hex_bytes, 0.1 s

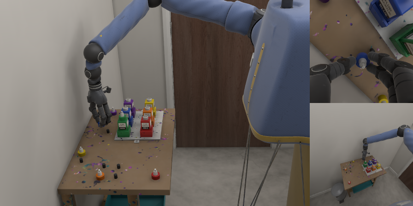R -322 884 1540, 0 100 0, 68 0 -74, 24, tips 0 -23 175, 15 23 177, -15 23 177. Base. Camera 946, -3 46 89, 100 6 0

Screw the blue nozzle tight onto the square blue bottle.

8488467A38027FF5F4F06800800800800800800800800800800800800
